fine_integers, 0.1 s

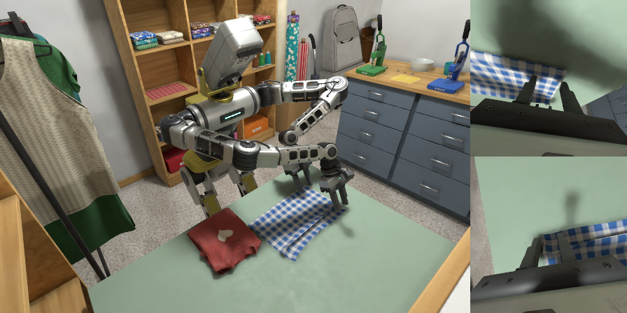R 533 153 813, 45 0 -89, 1 -100 0, 34. L 379 139 809, 48 2 -88, -1 100 1, 47. Base. Camera 871 -527 1523, -68 47 -57, 60 79 -7
53346,15329,81261,30526,128,7313,3397,37932,13853,80882,-83,26366,194,4660,0,0,0

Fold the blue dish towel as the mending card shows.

53357,14891,81881,30524,132,7314,4097,37933,13855,80876,-79,26376,188,4660,4,1,0
